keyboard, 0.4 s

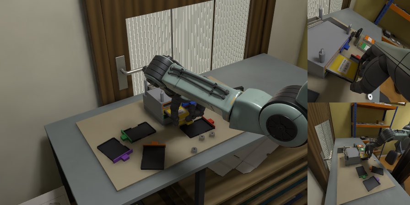R 78 572 812, -8 99 13, 87 1 49, 45, tips 15 13 148, 19 101 150, 6 52 139, -14 49 71. Base. Camera 654, -3 53 85, 100 6 0

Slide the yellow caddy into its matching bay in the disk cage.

> a10 r1 w18 k1 x15
